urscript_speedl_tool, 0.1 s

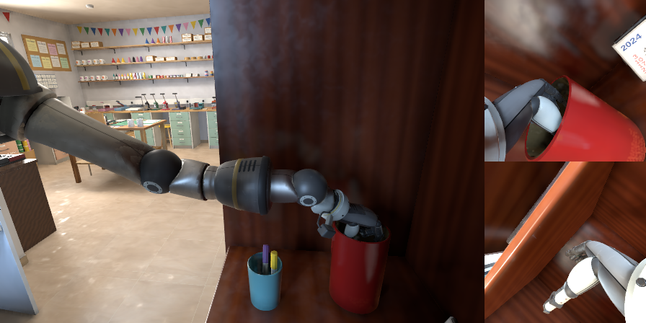R -78 -148 258, 58 -17 79, 76 -22 -61, 81, tips 13 -10 103, 18 89 104, 3 90 105, -11 90 102, -24 88 86. L 257 356 470, 23 96 17, -97 23 3, 17, tips 12 -19 104, 13 -60 105, 6 -37 62, -8 -34 55, -18 -33 49. Camera 497, -1 31 95, 100 4 0

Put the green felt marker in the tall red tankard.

speedl(in_tool([0.000, 0.000, 0.000, 0.00, 0.00, 0.00]), a=5) # right
rq_move(0) # right
set_thumb([0.000, 0.000, 0.000]) # right
set_index([0.000, 0.000, 0.000]) # right
set_middle([0.000, 0.000, 0.000]) # right
set_ring([0.000, 0.000, 0.000]) # right
set_little([0.000, 0.000, 0.000]) # right
speedl(in_tool([-0.029, -0.040, -0.177, 0.00, 0.00, 0.00]), a=5) # left
rq_move(202) # left
set_thumb([0.000, 0.000, 0.000]) # left
set_index([0.000, 0.000, 0.000]) # left
set_middle([0.000, 0.000, 0.000]) # left
set_ring([0.000, 0.000, 0.000]) # left
set_little([0.000, 0.000, 0.000]) # left
